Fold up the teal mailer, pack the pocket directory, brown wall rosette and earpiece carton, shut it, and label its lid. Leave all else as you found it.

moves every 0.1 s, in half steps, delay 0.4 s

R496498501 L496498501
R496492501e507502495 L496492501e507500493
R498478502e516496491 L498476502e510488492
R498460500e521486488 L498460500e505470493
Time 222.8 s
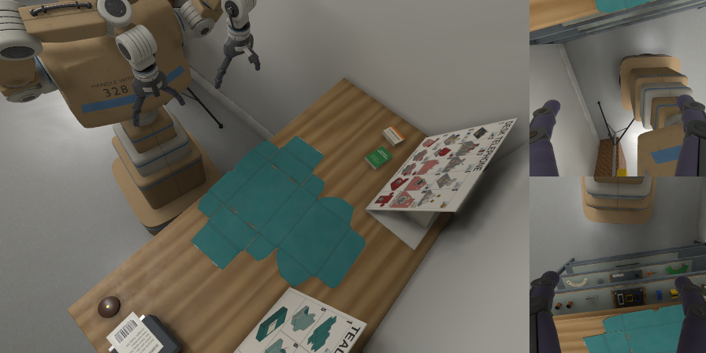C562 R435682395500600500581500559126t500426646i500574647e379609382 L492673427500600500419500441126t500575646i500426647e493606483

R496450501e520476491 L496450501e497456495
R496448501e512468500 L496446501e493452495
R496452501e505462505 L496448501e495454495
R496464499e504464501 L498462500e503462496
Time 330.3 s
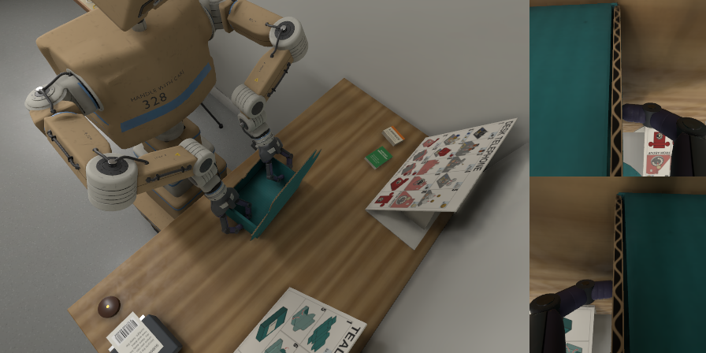C562 R501725323552576462561498580005t500491629i500512629e433642316 L535722367552574458561502579009t500511629i500485631e526639428

Lt500488493i500521485
Lt500486492i500523483
Lt500486491i500524482
hold
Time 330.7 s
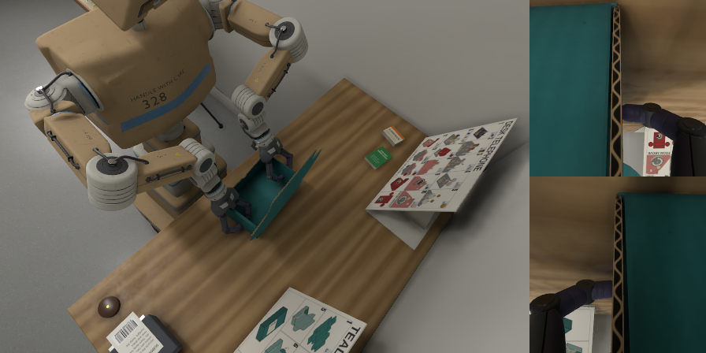C562 R501725323552576462561498580005t500491629i500512629e433642316 L535722367552574458561502579008t500511628i500486630e526639428

hold
hold
hold
L496500501502498498500t500488493i500521484
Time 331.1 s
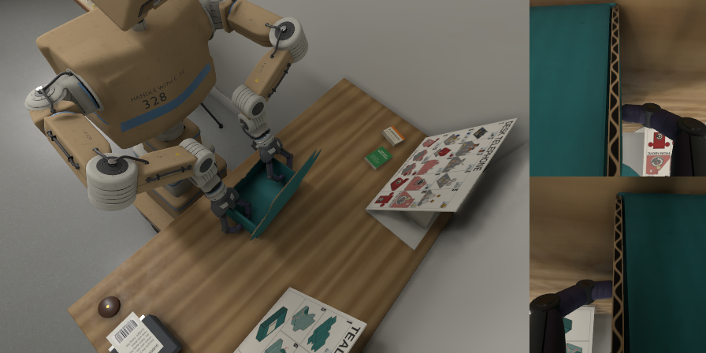C562 R501725323552576462561498580005t500491629i500512629e433642316 L535722367552574458561502579007t500510628i500487630e526639428

L496500501505496495500t500491496i500516489
Lt500494498i500512492
L496504499t500496499i500510494
L498506502502500500500t500497499i500507495
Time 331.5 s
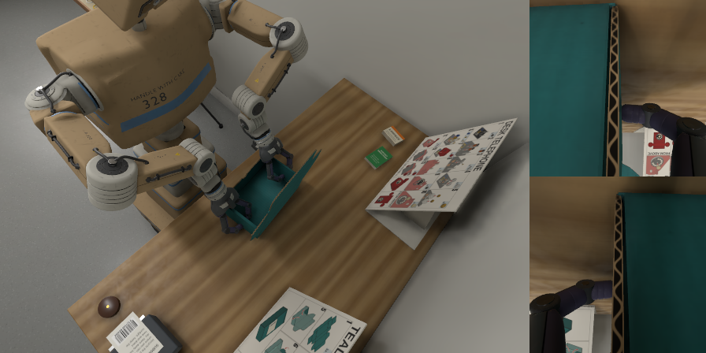C562 R501725323552576462561498580005t500491629i500512629e433642316 L535723367553574458561502579006t500510628i500487630e526639428

L498510502t500498500i500506496
L498512502i500505497
L498514502t500499500i500504498
L498516502i500503498
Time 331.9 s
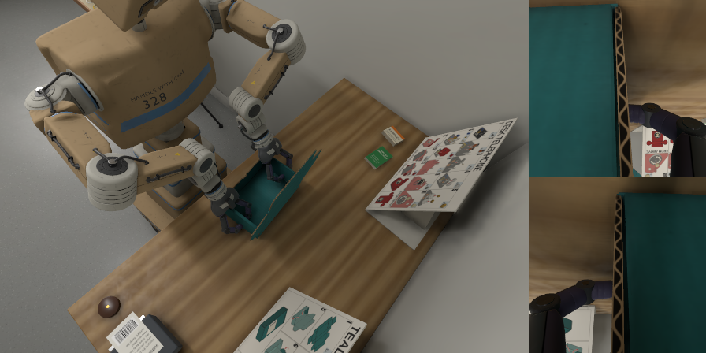C562 R501725323552576462561498580005t500491629i500512629e433642317 L535723367555574461559499580006t500510628i500487630e524639426

L498516502i500502499
L498518502
hold
L500516500i500501500
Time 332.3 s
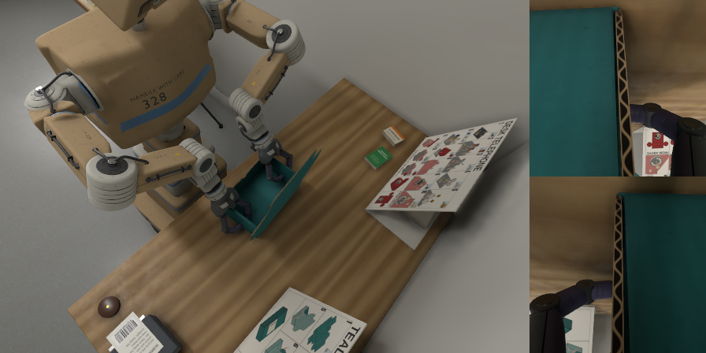C562 R501725323552576462561498580005t500491629i500512629e433642317 L535723367554574461560499580007t500511629i500487629e525640426

hold
L500514500
hold
hold
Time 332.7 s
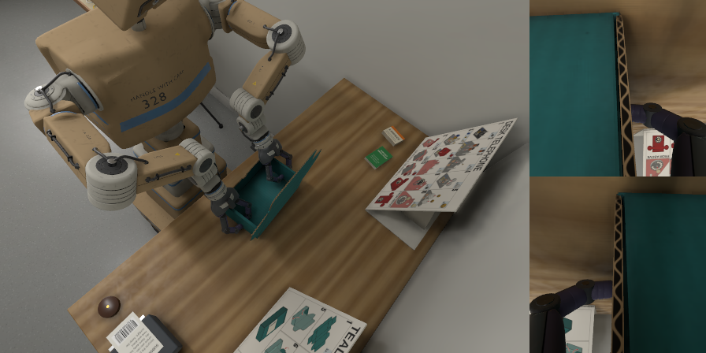C562 R501725323552576462561498579005t500491629i500512629e433642317 L535724367553576462559499580007t500511629i500488628e525640426

L500516500
L500518500
hold
hold
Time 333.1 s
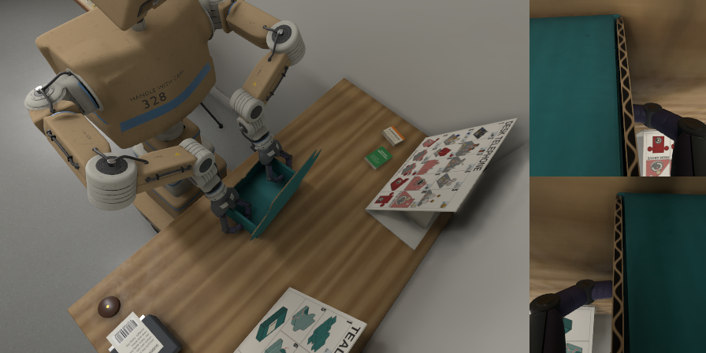C562 R501725323552576462561498579005t500491629i500512629e433642317 L535724367553576462559498580007t500511629i500488628e525640426

hold
L500520500
L500522500
hold
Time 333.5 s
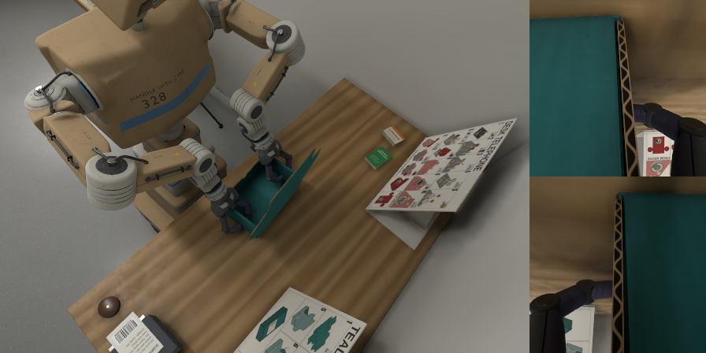C562 R501725323552576462561498579005t500491629i500512629e433642317 L535725367553576463559498580007t500512629i500488628e525640426

hold
hold
hold
L502520502t500496498i500503499
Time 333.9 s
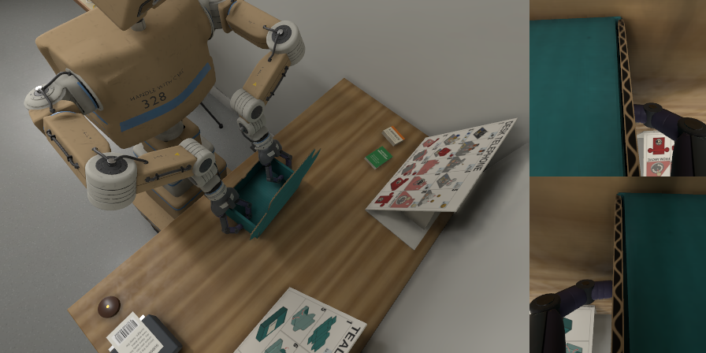C562 R501725323552576462561498579005t500491629i500512629e433642317 L535725367552577463559498580007t500512629i500489628e525641426

Lt500493496i500508496
L502522502t500492496
Lt500491496i500509496
L500524502
hold
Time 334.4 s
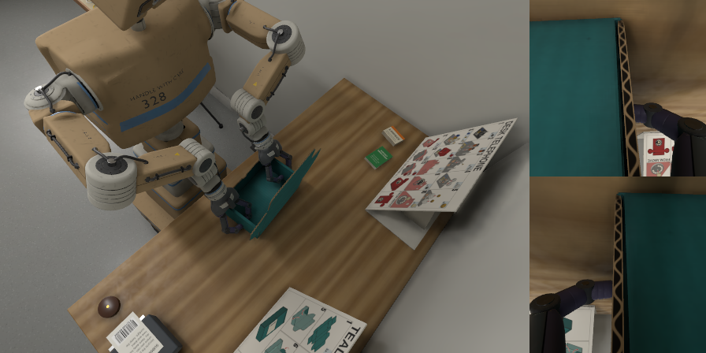C562 R501725323552576462561498579005t500491629i500512629e433642317 L535725367552577463559499580005t500511629i500490628e525641426

L500526502
Li500509495
hold
hold
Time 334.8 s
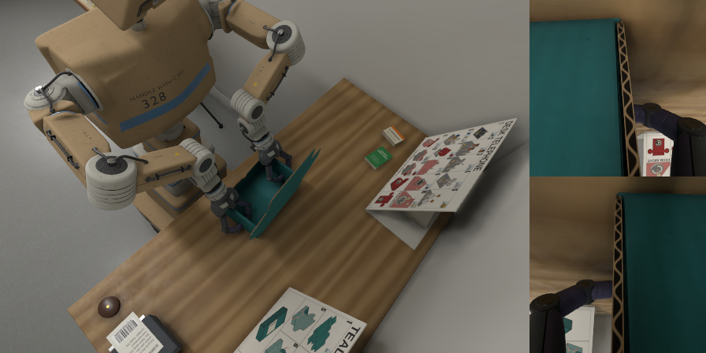C562 R501725323552576462561498579005t500491629i500512629e433642317 L535725367552577463559498581005t500511629i500490628e525641426

hold
L500516502t500496498i500505498
L500508502t500501500i500501500
L500496502493500493500t500502500i500498500
L498484502491500494500t500504500i500496500
L497466506t500511501i500489500e497476504
L493452507t500513501i500485501e491456504
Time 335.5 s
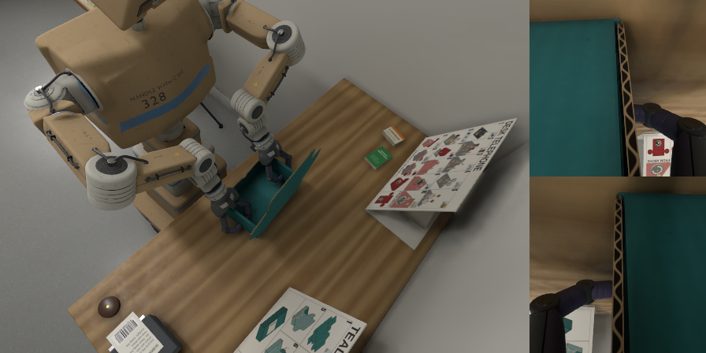C562 R501725323552576462561498579005t500491629i500512629e433642317 L535725367552577463559498581005t500511629i500490628e525640426

L491454504t500510500i500489501e485450503
L493462505t500504500e487458504
L495478503i500499501e495480503
hold
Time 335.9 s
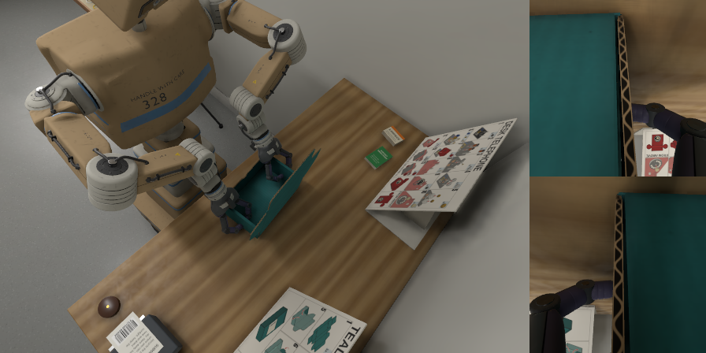C562 R501725323552576462561498579005t500491629i500512629e433642317 L534720367553575460559500581019t500519630i500483629e524635427

hold
hold
L500466502499498506500e505472519
L501434506495494515500e511450541
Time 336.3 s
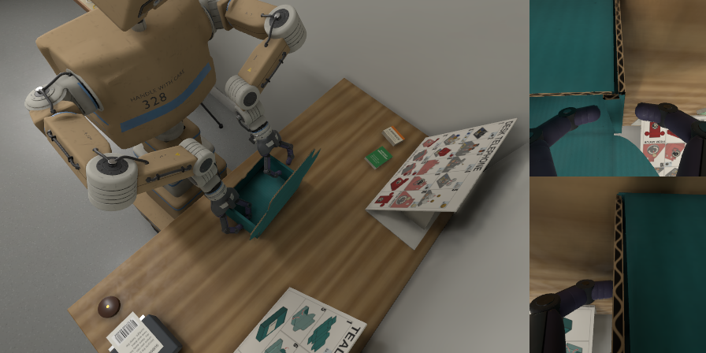C562 R501725323552576462561498579004t500491629i500512629e433642317 L533714368554574460559500580034t500526630i500475630e523630428

L506426509488486534500e536454572
L514432513483478550500
L520438514479476557500
L520440514479474561500
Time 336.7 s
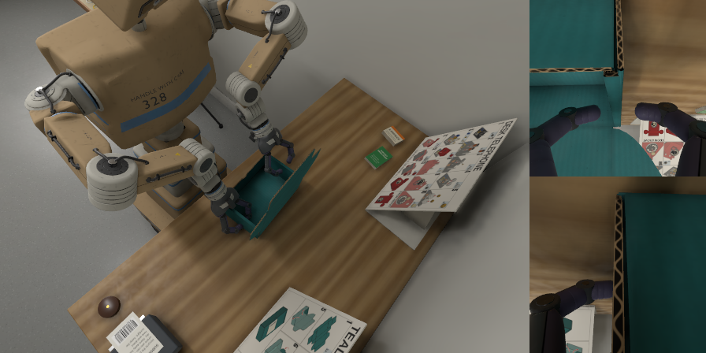C562 R501725323552576462561498579004t500491629i500512629e433642317 L533708369551576460558504582034t500525630i500475630e523625431

L518442513479474561500
L518442513479474561500
L519442516477476559500
L519442516477474559500
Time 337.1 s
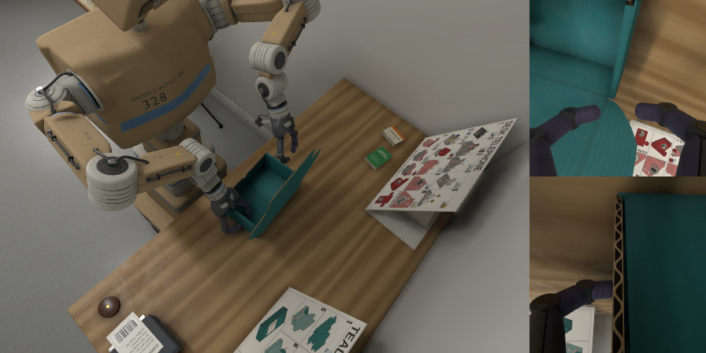C562 R501725323552576462561498579004t500491629i500512629e433642317 L536695371526585455535535587034t500525630i500475630e535622451

L516444513479476559500e517524560
L516444511479474561500
L518444503479474561500
L518446493481474560500
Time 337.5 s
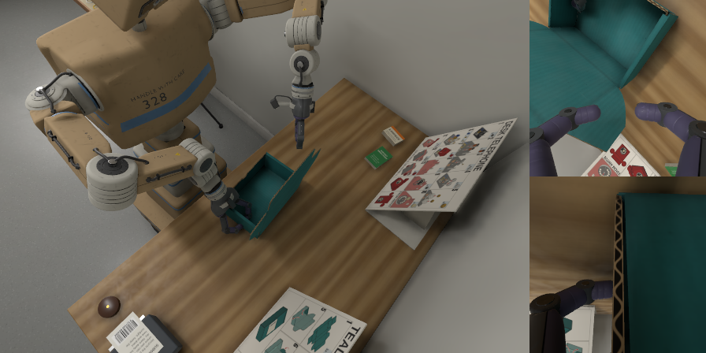C562 R501725323552576462561498579004t500491629i500512629e433642316 L539684374502583445504555583034t500525630i500475630e540625464

L518442469485474558500
L518438444489472559500
L519436430491472559500
L517440432492472555500
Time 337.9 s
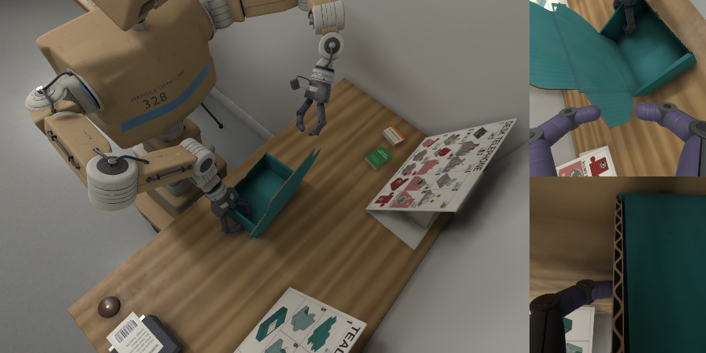C562 R501725323552576462561498579004t500491629i500512629e433642316 L543672375480570431463560571034t500525630i500475630e543631476

L510462455494482535500
hold
L498496500498498502500
hold
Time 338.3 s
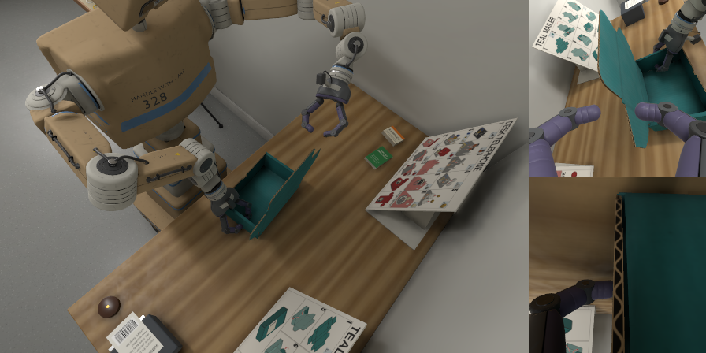C562 R501725323552576462561498579004t500491629i500512629e433642316 L548657362468550420424537554034t500525630i500475630e544635467

hold
hold
hold
L494498497
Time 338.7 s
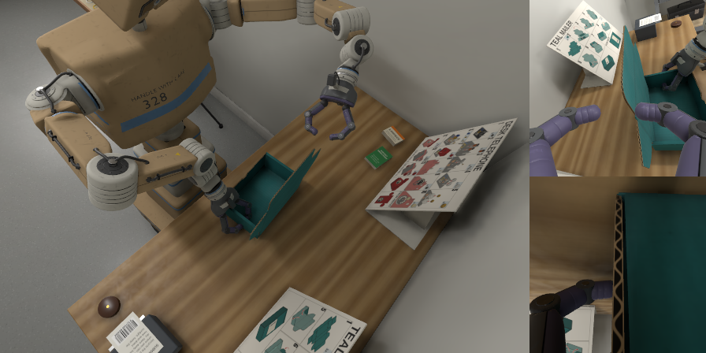C562 R501725323552576462561498579004t500491629i500512629e433642316 L548656360467547418420533550034t500525630i500475630e544636466

hold
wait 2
L477518469502502500500t500494500i500505500
L461534444504502503500
L466530451i500505500
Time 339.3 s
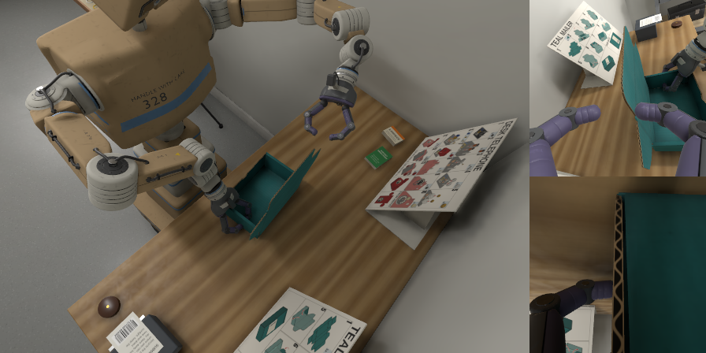C562 R501725323552576462561498579004t500491629i500512629e433642316 L548656360467547418420533550034t500525630i500475630e544636466

L480516476t500498500i500505500
L486508489t500499500i500505500
L488506490t500498500i500505500
L488506488t500497500i500505500
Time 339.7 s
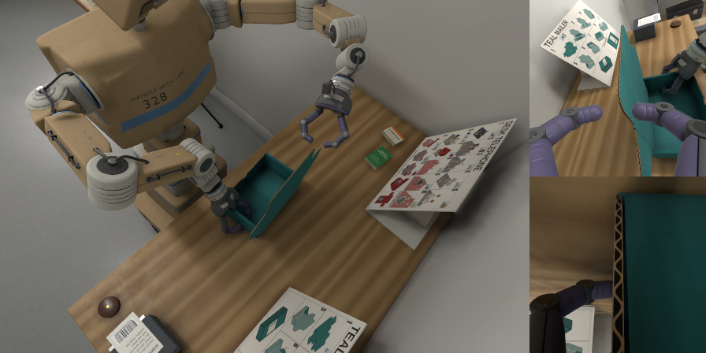C562 R501725322552576462561498579005t500491629i500512629e433642316 L543660352466548419420531552025t500520630i500479630e543638459

L488506488t500496500i500505500
Lt500496500i500505500
Lt500496500i500505500
Lt500496500i500505500
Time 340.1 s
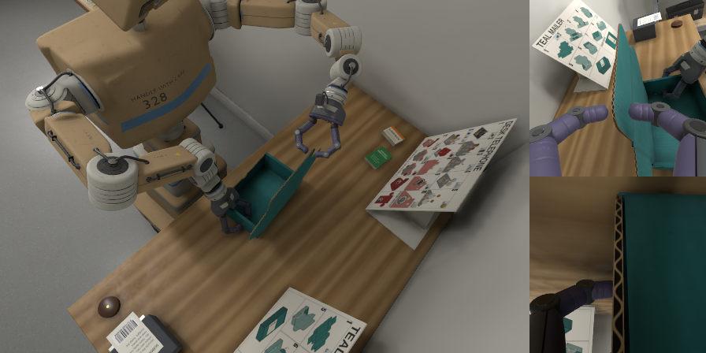C562 R501725323552576462561498579004t500491629i500512629e433642316 L541662350466548419420531552019t500519630i500483630e543640458

Lt500496500i500505500
Lt500496500i500505500
Lt500499500i500504500
Lt500495496i500508494
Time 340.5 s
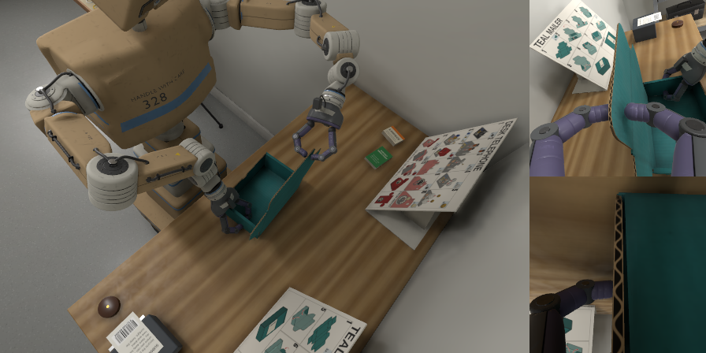C562 R501725323552576462561498579004t500491629i500512629e433642316 L540664348466548419420531552007t500514630i500490631e543640457

L496498499498500498500t500490492i500516487
L489500506488500479500t500485488i500522482e507508528
L479498512475500461500i500521484e516518556
L474500518466500451500t500485490i500522484
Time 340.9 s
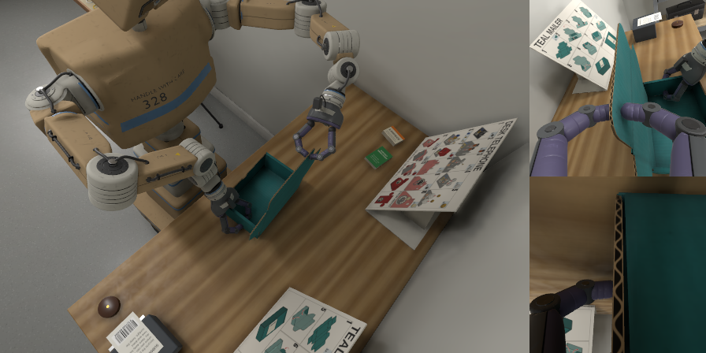C562 R501725323552576462561498579004t500491629i500512629e433642316 L540663348466548419420531552002t500511631i500493631e543640457

L474502520465500449500
L472508521465500449500i500523483
L469516523465500447500
L467528523465500447500
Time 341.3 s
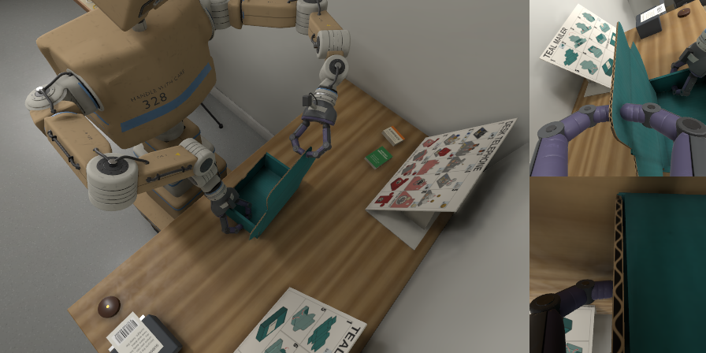C562 R501725323552576462561498579004t500491629i500512629e433642317 L538664350474544414428551547001t500511630i500493630e545642463

L472536519468500451500e499554536
L482538511473500456500
L491536504478500463500
L496534501479500468500
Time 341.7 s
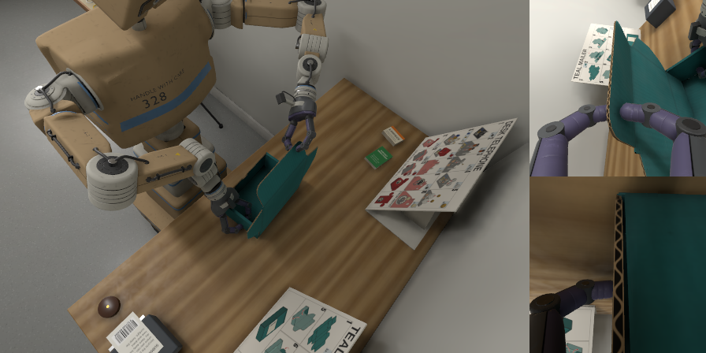C562 R501725323552576462561498579004t500491629i500512629e433642316 L531666355489525404457586527001t500510630i500493631e547653477

L498534500481500468500
L503538496478500463500
L507544493475500461500
L510542492478500465500
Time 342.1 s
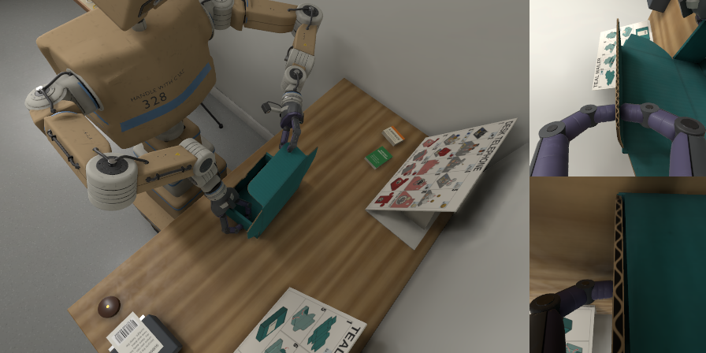C562 R501725323552576462561498579004t500491629i500512629e433642316 L529672357494510401482598511000t500509630i500494630e546663481

L510532492486500475500
L507524495494500487500
hold
hold
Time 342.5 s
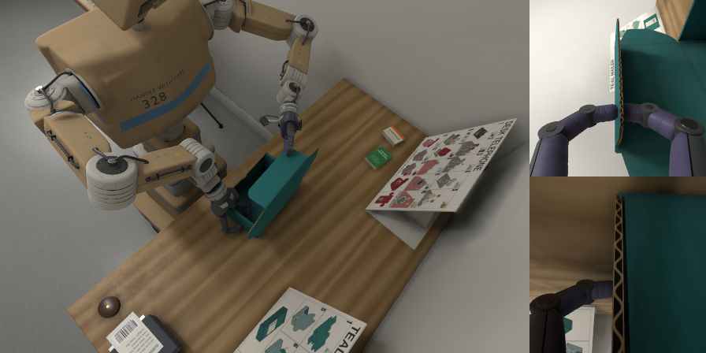C562 R501725323552576462561498579004t500491629i500512629e433642316 L530677356494494400508599494000t500509630i500493630e544674480

hold
L498498500500500500500
hold
hold
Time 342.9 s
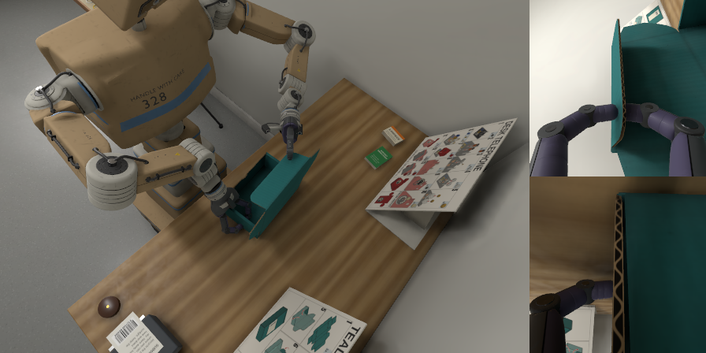C562 R501725323552576462561498579004t500491629i500512629e433642317 L531679355494490401514598490000t500509630i500493631e543676480

hold
L498498500500500500500
hold
hold
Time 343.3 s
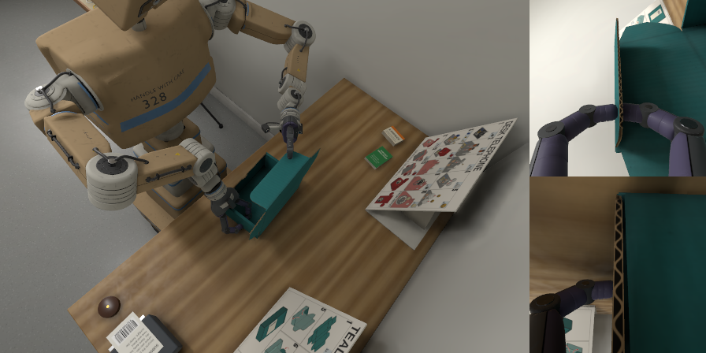C562 R501725323552576462561498579004t500491629i500512629e433642316 L531678355494489401515598489000t500508630i500493630e543676480

hold
hold
Lt500493495i500513492
Lt500500499i500501500
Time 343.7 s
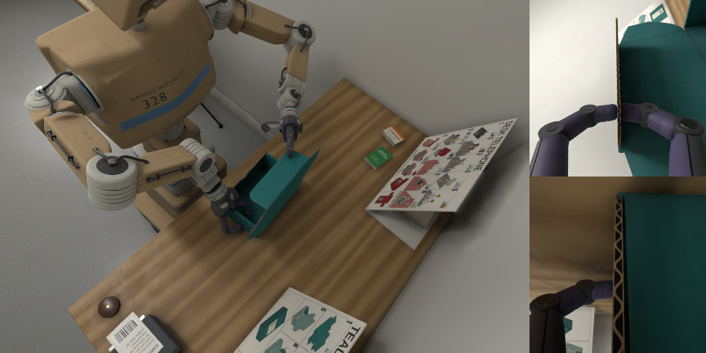C562 R501725323552576462561498579004t500491629i500512629e433642316 L531677355494489401515598488000t500508630i500494630e543676480

Lt500502500i500498500
Lt500504500i500496500
Lt500511500i500489499
Lt500515500i500482498
Li500483498
Lt500506500i500487498
hold
Li500498499
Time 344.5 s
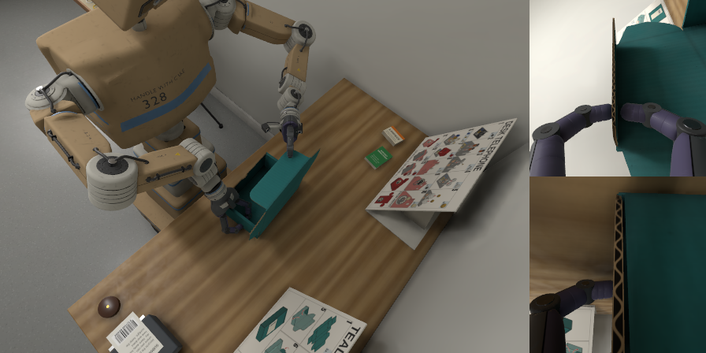C562 R501725323552576462561498579004t500491629i500512629e433642316 L531677356494489401515598489014t500516630i500485631e543676480

L498502512502500500500i500501500
L502508533502500498500i500504500
L507510548501500496500i500506500
L510504555497500493500i500507500
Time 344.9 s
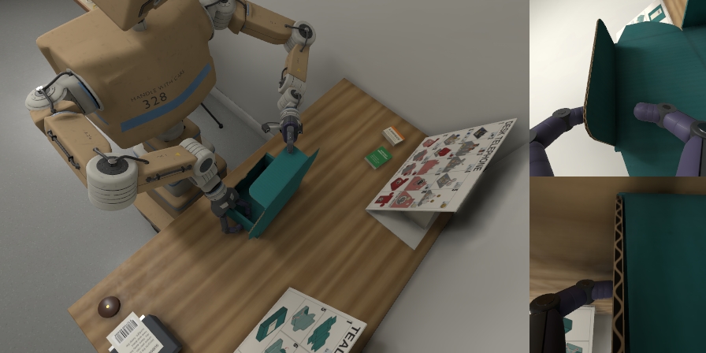C562 R501725323552576462561498579004t500491629i500512629e433642316 L531678355494489401515598489040t500525630i500468629e543676480

L515500550499506482500i500508500
L526500537504516458500i500507500
L533502528509524441500i500503500
L538506525510526433500
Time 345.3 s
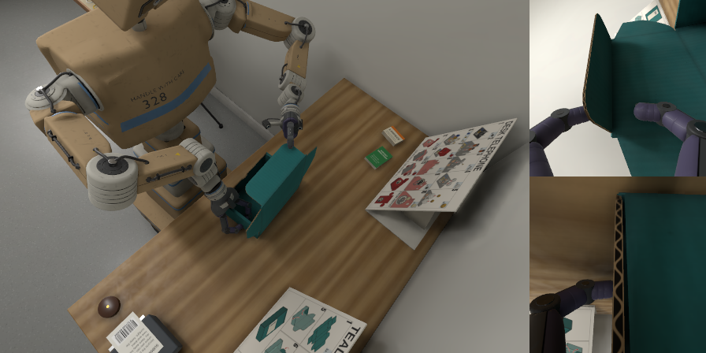C562 R501725323552576462561498579004t500491629i500512629e433642316 L532679363494490401516598489039t500524630i500469630e542675488

L540508524510526433500
L541508522510526433500
L541506522512526433500e511442484
L539506519512524435500
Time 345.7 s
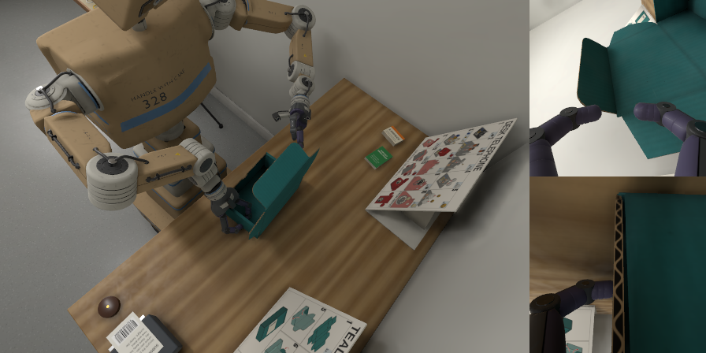C562 R501725323552576462561498579004t500491629i500512629e433642316 L538680371481498402545589489031t500524630i500476630e543667494

L539506511512526433500
L540508501512526433500
L542506491510526433500
L544506484510524433500
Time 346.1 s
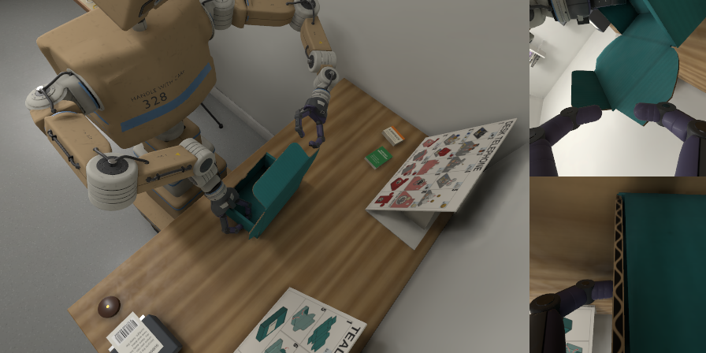C562 R501725323552576462561498579004t500491629i500512629e433642316 L547683376466518408579559483031t500524630i500476630e545656492

L534504482509518449500
L516500489505510472500
hold
hold
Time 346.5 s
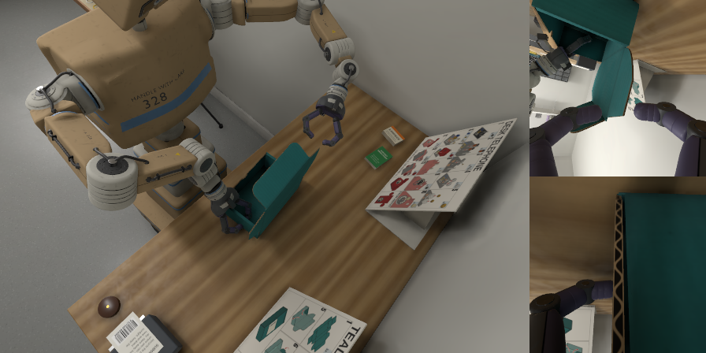C562 R501725323552576462561498579004t500491629i500512629e433642316 L556686376464541416593519469031t500524630i500476630e546645482

hold
L471512472499498496500t500496500i500505500
L451524448497500493500
L456522453
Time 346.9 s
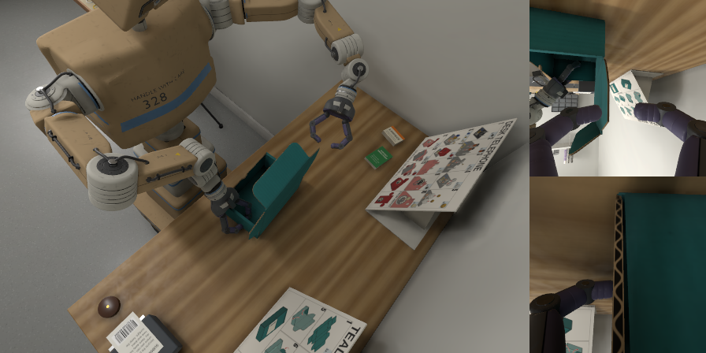C562 R501725323552576462561498579004t500491629i500512629e433642316 L559686375467550420593503463031t500524630i500476630e546642478

L476508475t500497500i500504500
L488502490i500504500
L491502492t500497500i500504501
L492502490t500497500i500504501
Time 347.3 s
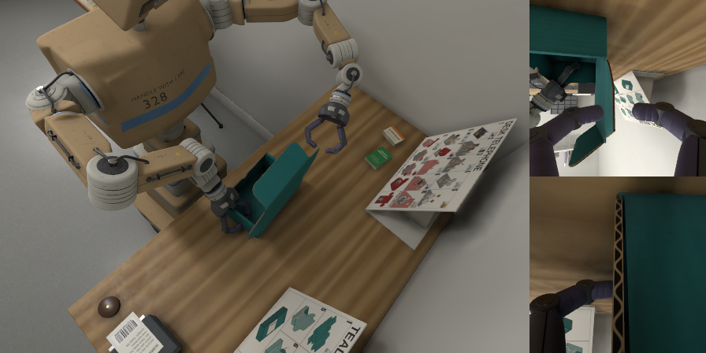C562 R501725323552576462561498579004t500491629i500512629e433642316 L555689370468550420593501464026t500522630i500479630e546643476

L492502490t500496500i500505500
Lt500496500i500505500
Lt500496500i500505500
L496498499t500496500i500505500
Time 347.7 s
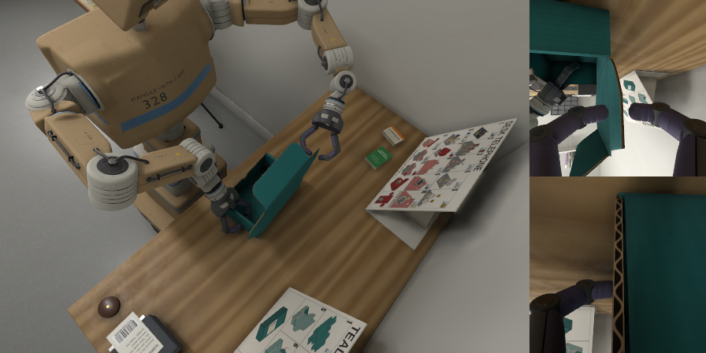C562 R501725323552576462561498579004t500491629i500512629e433642316 L551691366468550419593500463018t500518630i500484631e546644473

Lt500496500i500505500
Lt500496500i500505500
Lt500496500i500502500
Lt500498498i500505497
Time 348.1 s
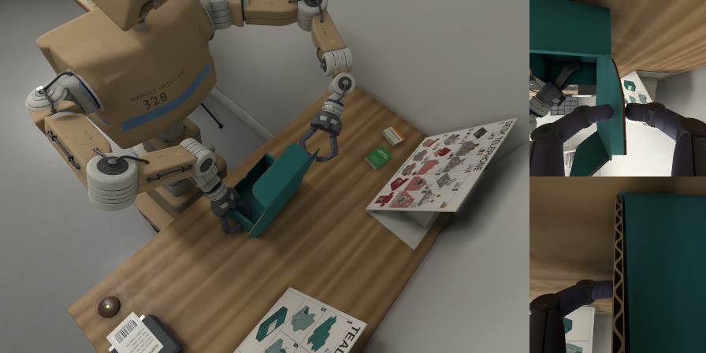C562 R501725323552576462561498579004t500491629i500512629e433642316 L551691365468550419593500463007t500514630i500490631e546645473

L496498499500496500500t500492494i500514490
L494498501502480502500t500487490i500522483e500492520
L493498503502462502500t500486490i500523482
L489496506504450503500t500486490i500524482
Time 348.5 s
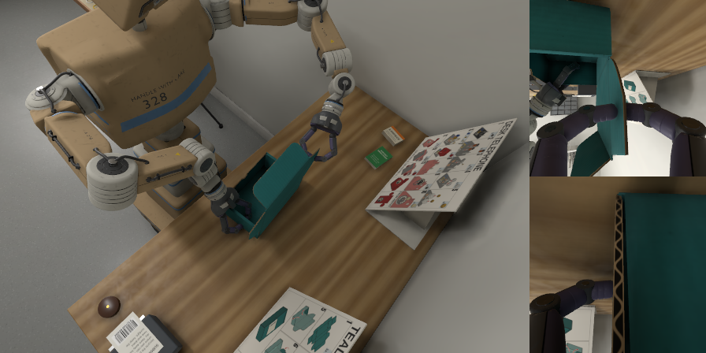C562 R501725323552576462561498579004t500491629i500512629e433642316 L550691365468550419593500463002t500510631i500492632e546645473

L486496508504442503500
L480498509506440503500
L474498507506440503500
L467498504506440501500
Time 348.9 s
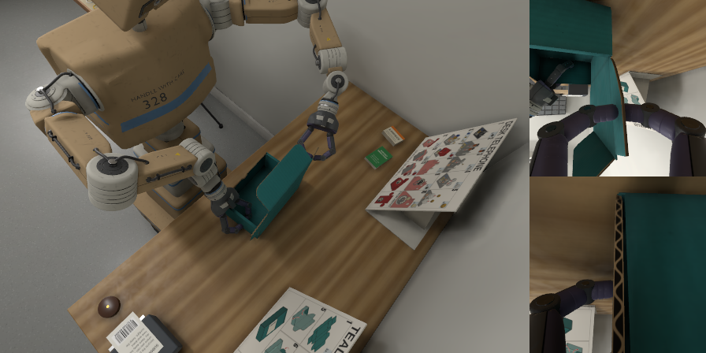C562 R501725323552576462561498579004t500491629i500512629e433642316 L550692364478550416597501476000t500509629i500493630e546644476

L462500499504442499500
L459498489503444496500e467440372
L461496481501452496500e446436352
L474494485501468496500e454460394
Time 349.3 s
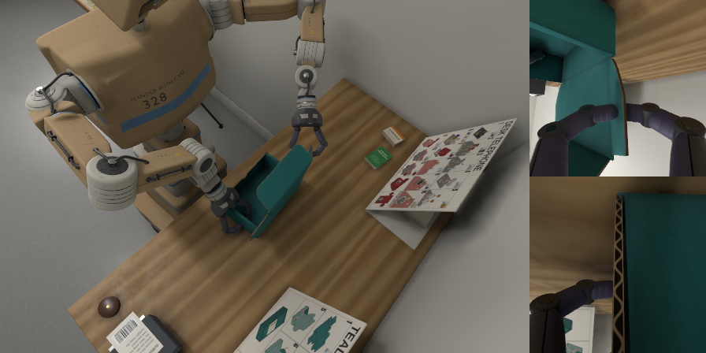C562 R501725323552576462561498579004t500491629i500512629e433642316 L546691366517554417597504522000t500509630i500493631e545639475

L489494494e478486455
Le492496486
L498498500
Lt500490493i500518487
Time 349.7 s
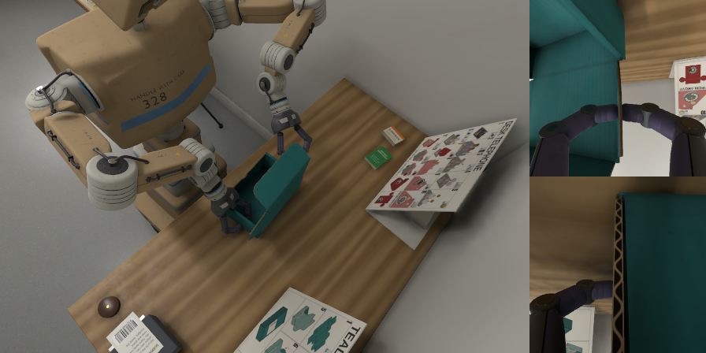C562 R501725322552576462561498579004t500491629i500512629e433642316 L539691364545554429584502554000t500509629i500495631e538629451

L491498496500498500500t500496498i500507496
L485498493500496500500t500501500i500499500
L476500487500494500500t500503500i500497500
L473500483500494500500t500505500i500495500
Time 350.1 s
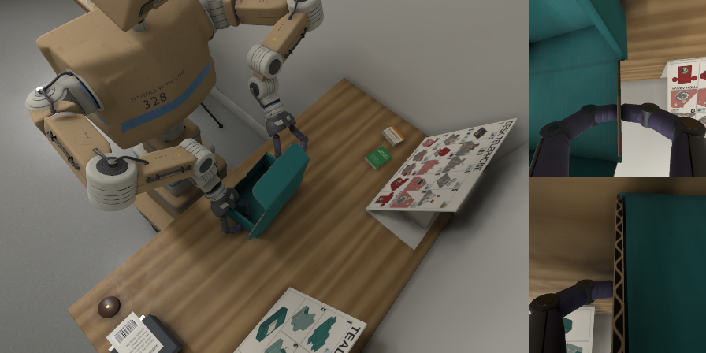C562 R501725322552576462561498580004t500491629i500512629e433642316 L539691364547554430582501557000t500509629i500495631e537629450

L468500476500494500500t500516501i500480499
L467502472500492500500t500525501i500477500e454482443
L468504464502490502500t500525500i500481500e444478439
L473502458504490503500t500519499e449488446
